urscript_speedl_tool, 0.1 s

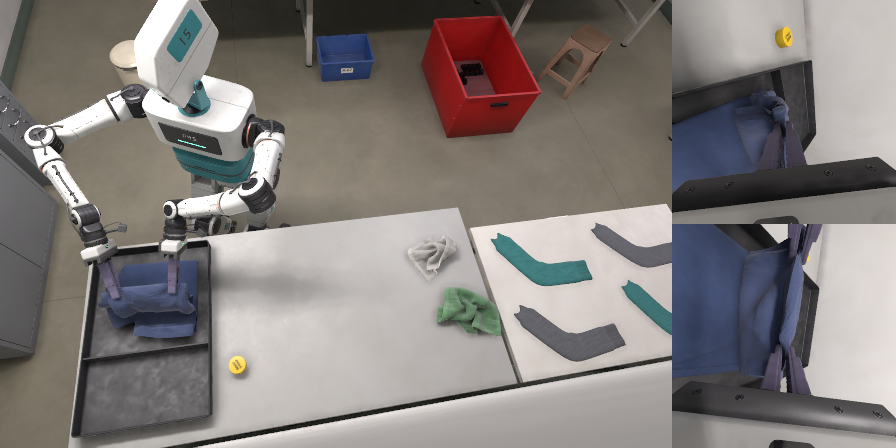R -612 1271 375, 28 60 -75, 7 -79 -61, 8. L -441 1272 395, -7 60 -79, 7 -79 -61, 7. Base. Camera 1429, 6 89 45, 100 -7 0

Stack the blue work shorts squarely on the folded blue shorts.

speedl(in_tool([0.006, -0.086, -0.023, 0.00, 0.00, 0.00]), a=5) # right
rq_move(245) # right
speedl(in_tool([-0.002, -0.089, -0.010, 0.00, 0.00, 0.00]), a=5) # left
rq_move(245) # left
set_base([0.000, 0.000, 0.00])
